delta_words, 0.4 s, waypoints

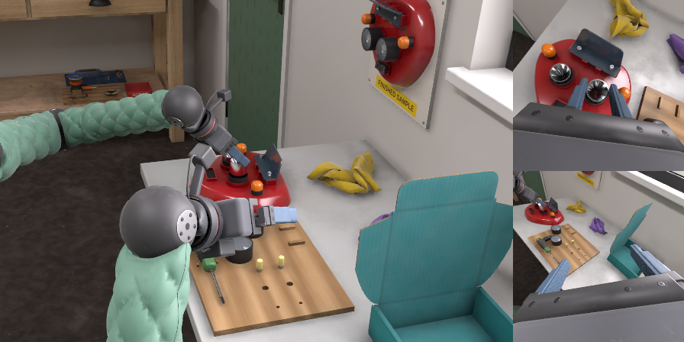R 13 517 821, 53 43 73, 83 -42 -36, 110. L -16 725 1431, 58 74 34, 51 0 -86, 39. Camera 1608, 2 47 88, 100 -4 0

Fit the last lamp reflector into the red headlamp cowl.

R right 1 L down 10 close 5
